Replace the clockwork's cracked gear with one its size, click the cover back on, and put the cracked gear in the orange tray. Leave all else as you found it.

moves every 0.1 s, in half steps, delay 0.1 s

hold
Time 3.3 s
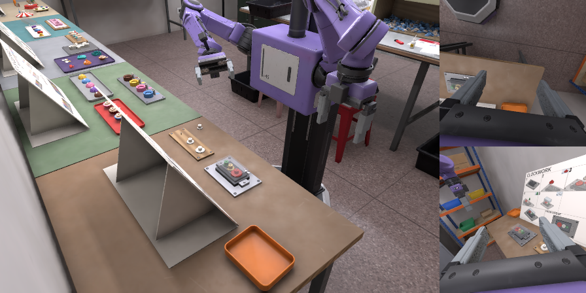C536 R494600481512507401402514489094e465578614 L568602405500600500557500418094e567540489

Le510496499
Le528488499
Le541482497
hold
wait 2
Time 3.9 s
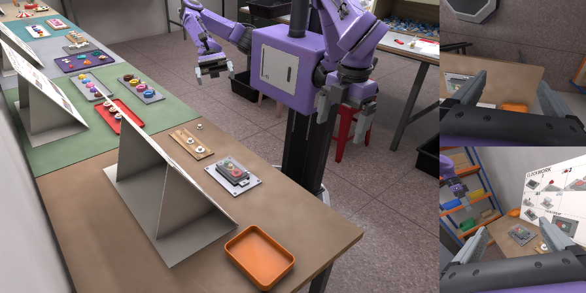C536 R494600481512507401402514489094e465578614 L568602405500600500557500418094e572537489

hold
B501500503
B504500515
B508500534
R500500496 L502502498 B513501552
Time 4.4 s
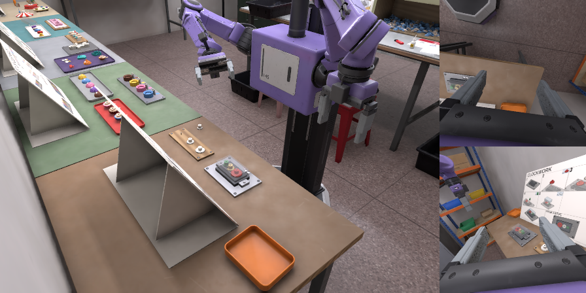C536 R495600480514507401402514488094e463578613 L569601405500600500558500418094e573537488

L502502496 B515501560
B514501558
B511501545
B507500526
hold
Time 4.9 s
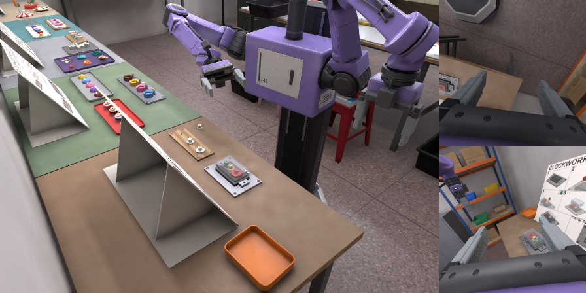C536 R504600461531507405406514470094e449578587 L591602401500600500572500430094e580537484

R498500504 L496498502
hold
hold
hold
hold
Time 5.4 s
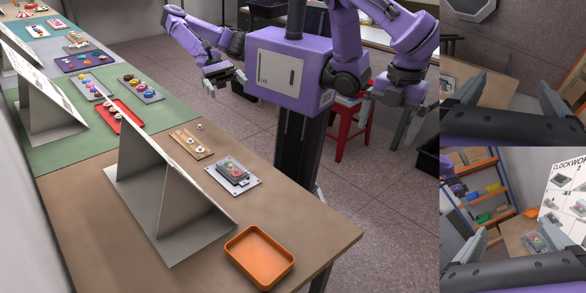C536 R505600460533507406406514469094e448578585 L593601401500600500573500431094e580537484

hold
R501510488507496505500 L488506503504490500497
R501520474517494512497 L472514503508480499493
R503534458526490519500 L455524503512468499500
R502540450532488522497 L445530502514460500495
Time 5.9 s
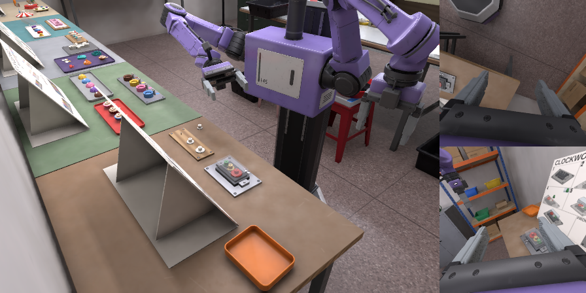C536 R505602458534513407406512467091e449576583 L590603402500600502577502436087e579538483

R502546446535486524500 L441534503516454500500
R502546446537484524500 L437534503516454500496
R500546446537484526500 L437532505518454500500
R500544446537484526496 L437532505518454500496
R500544448535486526500 L437532505518454500500e477520471
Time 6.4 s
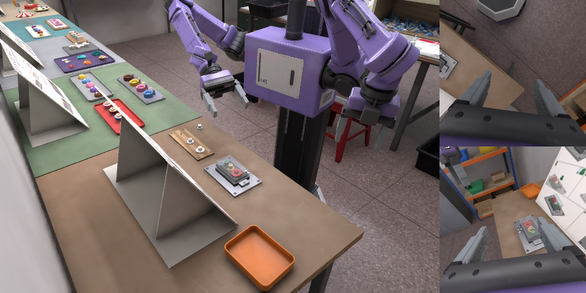C536 R505611447539541418409506459085e458562569 L578609402498599514593507464074e574541478

R500544448535486526500 L437534505518454500496
R500544448535486526500 L435532503516454500500
R498544447537486526497 L435532503516454500495
R500544448537486524500e561498404 L435532503516454500500
R498544449537486524500 L437532505518454500496
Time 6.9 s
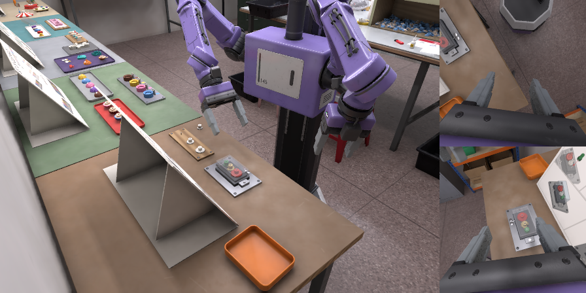C536 R505620436537568437413501450083e471554550 L564616403493597524600508498065e570545472

R498542449535486526500 L435532505518454500500
R496540451535486526497 L433532502518452500496
R499534458530488522500 L433532502516452500500e486520478
R500526468524490517500 L435530503516454500495e486520478
R498516482 L435530503516454500500e486520480
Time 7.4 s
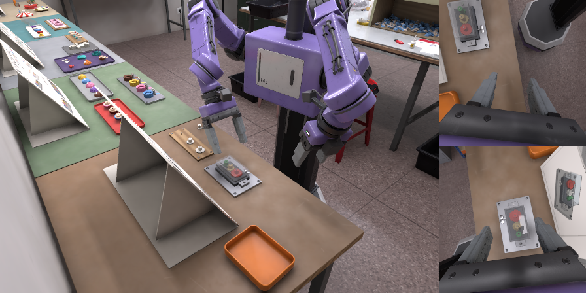C536 R505629425529587460419500442080e484558530 L551623404483593532594506532052e568548467

R499508492 L435528503516456500500
L445526502514460500500
L458520501512468499500
L474512501
L486506500502492500497
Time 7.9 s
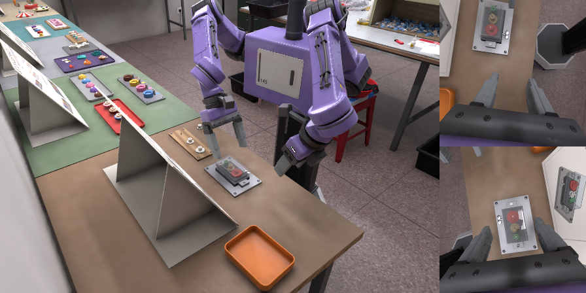C536 R505630424527589464420500440080e487562525 L539628404474590536582500558052e566551463

L496502502500498500497
hold
hold
hold
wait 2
R502516496500500500493
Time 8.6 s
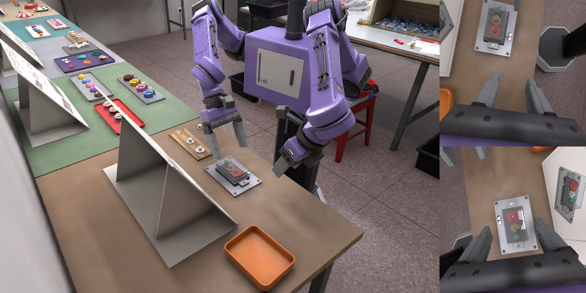C536 R505630424527589464420500440080e487562525 L538629404474590536580500560049e565552463

R507536491500500502488
R510556487
R510562487
R505558493500500500500
R502548498
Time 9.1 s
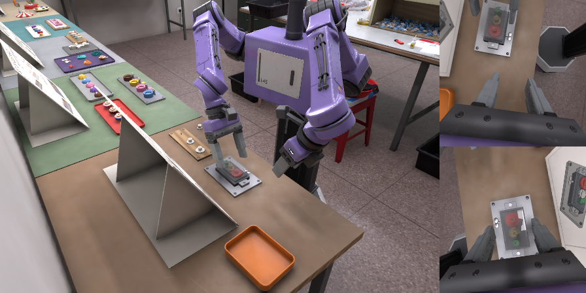C536 R506639422527589464420500440068e488565522 L538629404474590536580500559049e565552463

R500530500
hold
hold
hold
R500500502500500500460
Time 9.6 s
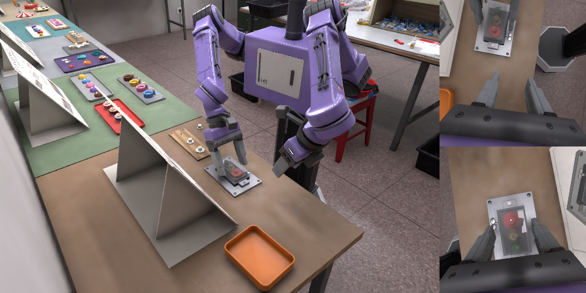C536 R506644422527589464420500440068e488567521 L538629404474590536580500559049e565552463

R500500500500500500460
R500500500500500500460
R500500502500500500490
R500500502500500500490
R500500502500500500490
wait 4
R500488500
R500472502
R497444506
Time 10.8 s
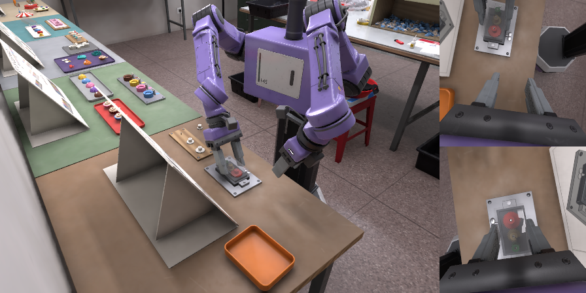C536 R506644422527589464420500440050e488567521 L538629404474590536580500559049e565552463

R494424515e495470526 L498498504
R479434546e476456550 L485502510
R461452580 L463504520500500500496e494496513
R443474610 L435508537e500490518
R437486626 L413508553500500500496e504486521
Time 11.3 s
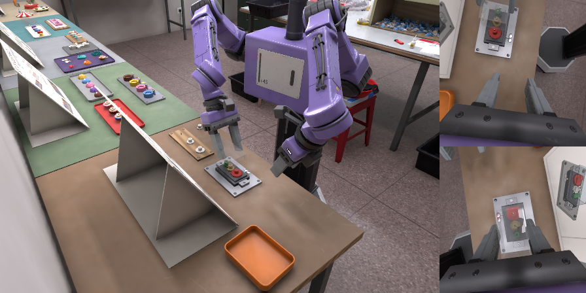C536 R504632427526589463420499441050e485560528 L536629405474590536580500560045e565552463

R439496628 L400510561e506488519
R439498628 L396510563500500502496e504490515
R439500626 L396510561e505494507
R437500628 L401508557e497500508
R437500628 L418508549e496502504
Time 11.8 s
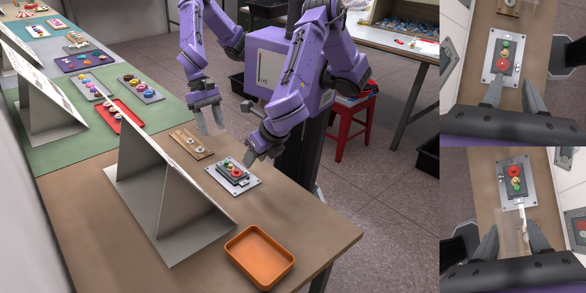C536 R491630453526589463420499441050e475550551 L517632417474590536580500559037e565550466

R437502628 L440506535e498502500
R437500628 L467504520e502500496
R437500628 Le504498496
R439500626
R442500620
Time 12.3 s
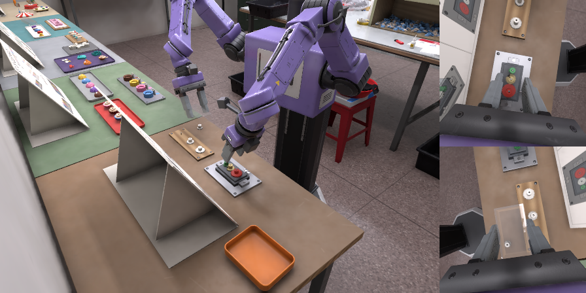C536 R477630479527589463420499441050e468550577 L505633424474589536580500559037e565550466

R452502599
R465502575
R481502542e499516540
R492502519e498510518
hold
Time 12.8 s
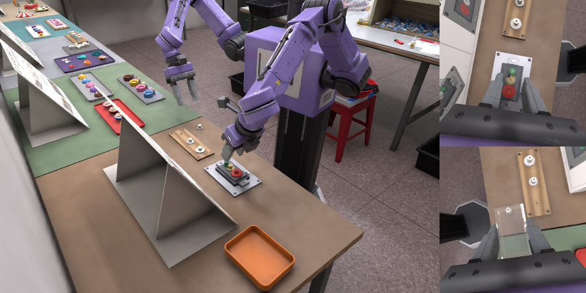C536 R468630498527589463420499440050e468554596 L505633424473589536580500559037e565550466

hold
hold
L496516504500500500490
L493530507500500500487
L491542509
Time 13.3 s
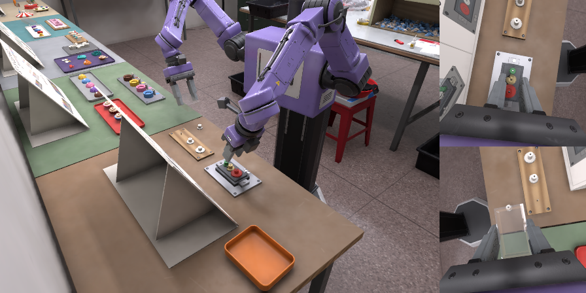C536 R468630499527589464420500440050e468554597 L504634424473589536580500560024e565550466

L493542507
L497538506
L500532502
L500520500
L500510500
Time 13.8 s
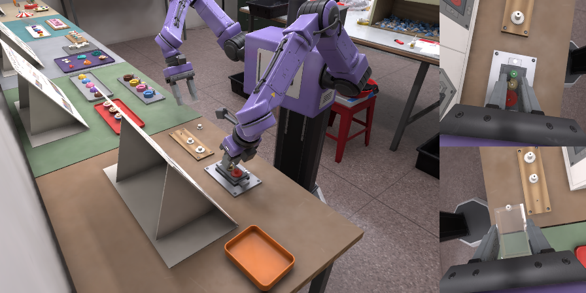C536 R468630499527589464420500440050e468554597 L503641425473589536580500559024e562553465

L500504500
hold
hold
L500500500498500500476
hold
hold
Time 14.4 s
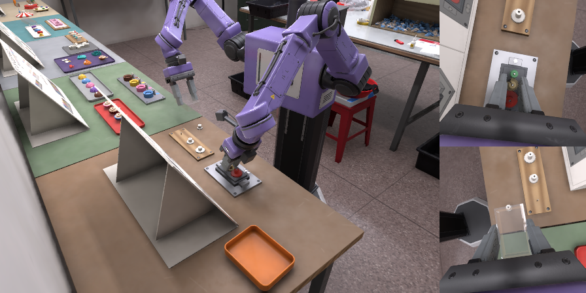C536 R468630499527589464420500440050e468554597 L503643425473589536580500560016e562553465

hold
hold
hold
L500486500
L500470500
L500454500
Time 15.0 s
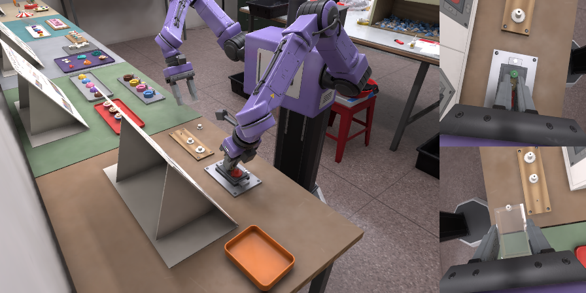C536 R468630499527589464420500440050e468554597 L503642425473590535580500560011e562553465

L502448496500498500500
L511454477502488500500
L521466456502476500500
L532484433502464500500e514496485
L537500422500458500500
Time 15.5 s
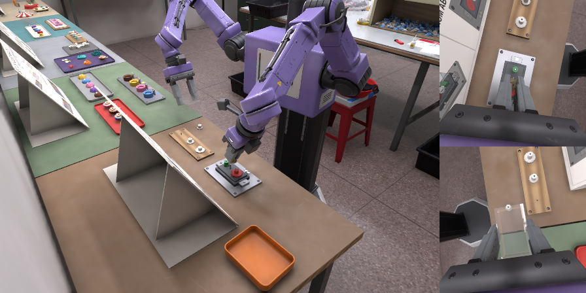C536 R468630499527589464420500440050e468554597 L505633422471590534577500564011e566550466

L540510416500456500500
L538514414498454500500
L540514412498454500500
L540518414498454500500
L540530418500458500500
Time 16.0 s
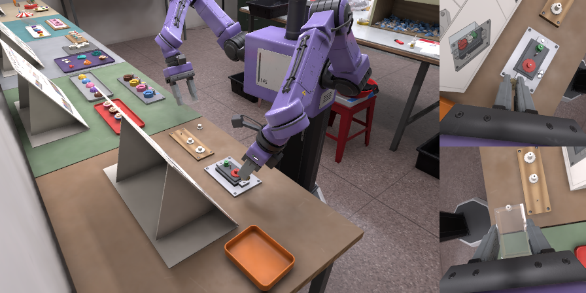C536 R468630499527589464420500440050e468554597 L513635404462589523551500586011e568551460

L535546425500462500500e496526467
L524560448500472500500
L511564473
L503552492
L502538500
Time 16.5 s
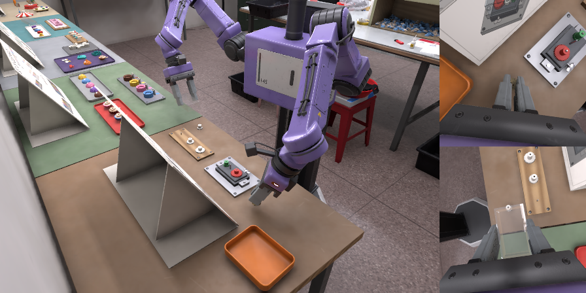C536 R468630499527589464420500440050e468554597 L519645392457589514531500595011e568555454

L500520502
hold
hold
L500500500
hold
hold
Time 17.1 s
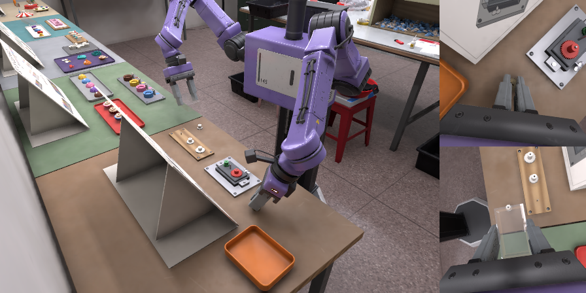C536 R468630499527589464420500440050e468554597 L519649392457589514531500595011e567557452

L500500500500500500512
hold
hold
hold
L500486500
L500462500
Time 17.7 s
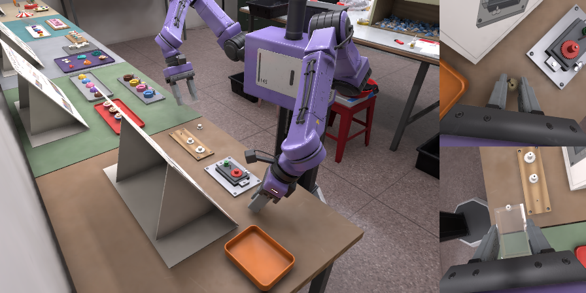C536 R468630499527589464420500440050e468554597 L519649392457589514531500595023e567557452

L490440515
L473430543500498500500
L451442577500496500503e485462575
L434464601e478466588
L426486616500494498504e487470581
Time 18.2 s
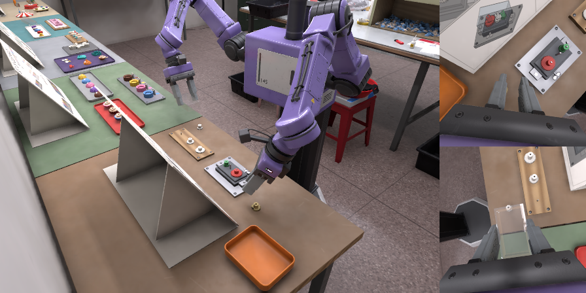C536 R468630499527589464420500440050e468554597 L514637399457589513530500596026e568552459

L422498620500494498500e505470563
L424500622500494500500e519470548
L424498622500494500500e522474537
L421498624502494500503e519478530
L421498624502494500500e513486524
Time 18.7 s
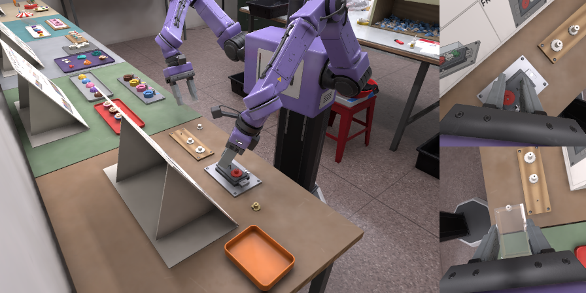C536 R468630499527589464420500440050e468554597 L498637424457590511525501597032e568546473

L419500624502494500500e506490521
L422500622500494502500e499496522
L422498622500494502503e492500521
L422498620500494502500e486504520
L431498607e482508518
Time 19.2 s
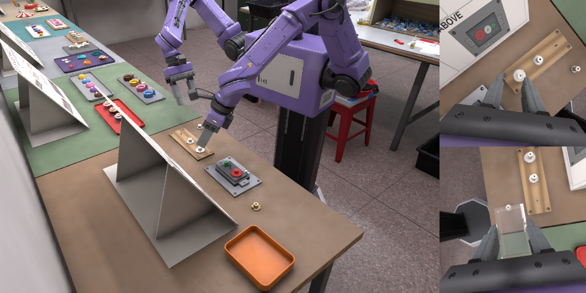C536 R468630499527589464420500440050e468554597 L481637450457590509521500598035e569544478

L446500586502496500500e483508512
R500500500 L463500556e487506507
Le494504501
hold
L500500502
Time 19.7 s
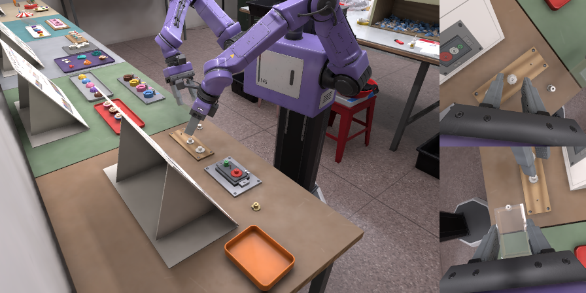C536 R468630499527589464420500440050e468554597 L472637464457590508519500598035e565545481

hold
hold
L496514502500500500492
L490530503500500500489
L488544503
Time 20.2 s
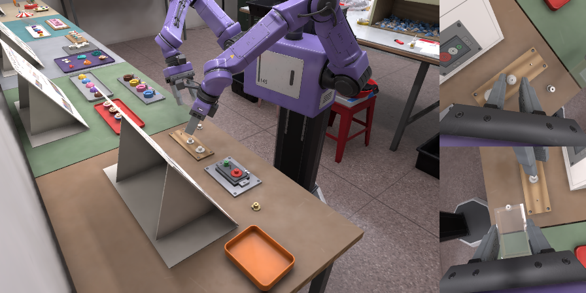C536 R468630499527589464420500440050e468554597 L472638464456590509519500598024e565545481

L490544501e480518484
L496540502e486514478
L500530502e493510477
L502520500
hold
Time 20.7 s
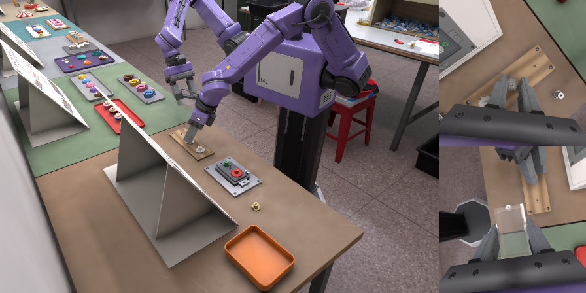C536 R468630499527589464420500440050e468554597 L470646465456590509519500598024e561549478

hold
hold
L500500500500500500476
hold
hold
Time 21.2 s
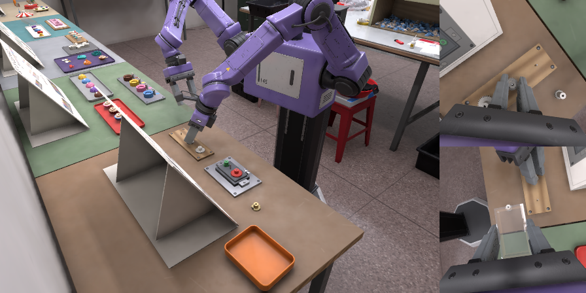C536 R468630499527589464420500440050e468554597 L470647465456590509519500598012e561549477

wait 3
L500484500
L500468500
L502444496500502502500
L509432489500506500500
L528436465500520500500
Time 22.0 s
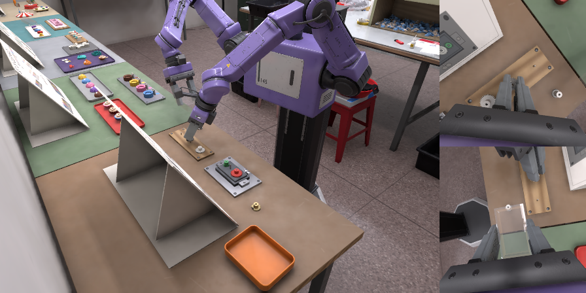C536 R468630499527589464420500440050e468554597 L470643464456590509519500598011e562548478

L549452441500532500500
L565472421500542500500
L572486414500546500500
L574490414500546498500
L574492414500546498500
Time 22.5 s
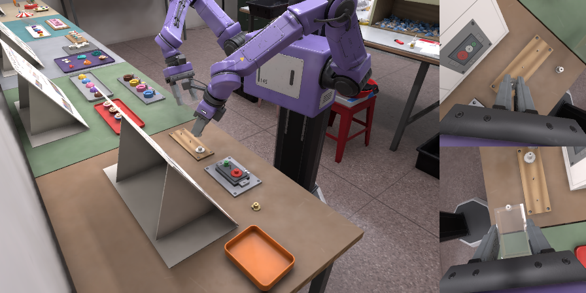C536 R468630499527589464420500440050e468554597 L480633453459589517539500592011e573545466

L574492414500546498500
L574494414500548500500
L574494412500548500500e546534429
L572496416500546500500e540536436
L558508432500536498500e526534449
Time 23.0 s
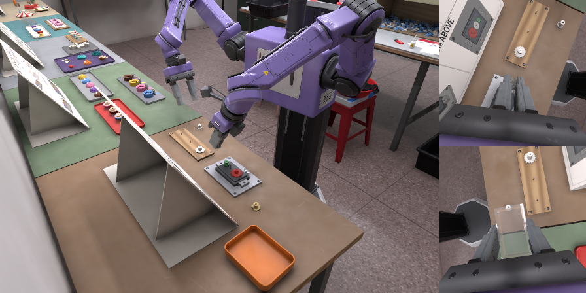C536 R468630499527589464420500440050e468554597 L493631437466589529565500576011e584549450

L542522450500526498500
L523534474
L509536489498506500500
L502528498
hold
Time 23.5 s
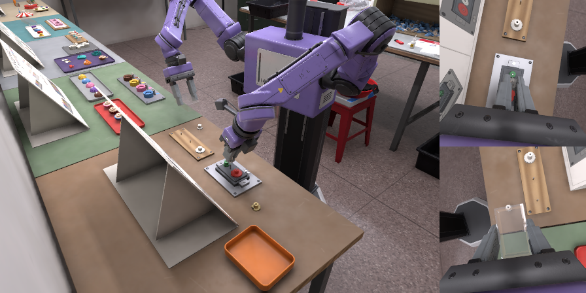C536 R468630499527589464420500440050e468554597 L503635425473589536580500560011e587555442

hold
hold
hold
L500502500
L500506500
L500512500
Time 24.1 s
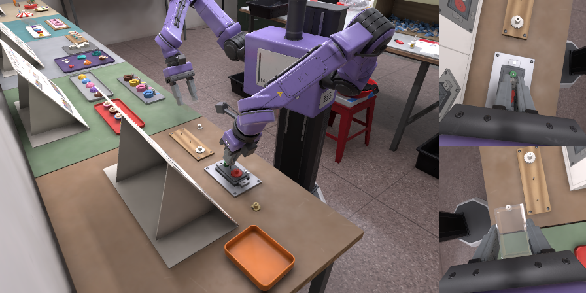C536 R468630499527589464420500440050e468554597 L503637425473590535580500560011e587556442

L500514500
L500516500
L500516500
L500514500
L500514500
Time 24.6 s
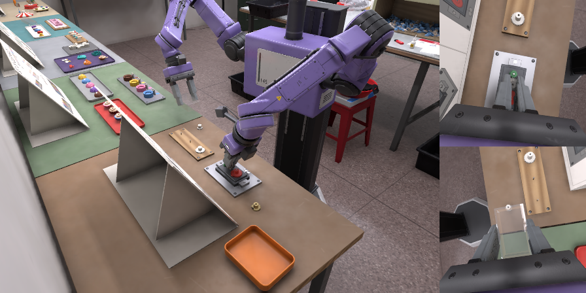C536 R468630499527589464420500440050e468554597 L503640425473590535580500560011e586556441

L500514500
L500512500
hold
hold
L502502500500500500512
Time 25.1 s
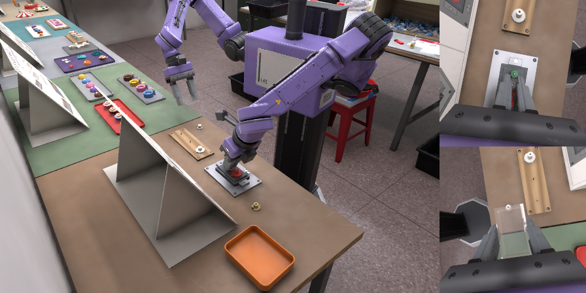C536 R468630499527589464420500440050e468554597 L503643425473590535580500560011e586557440

hold
hold
hold
L500498500
L500482500
L500460500
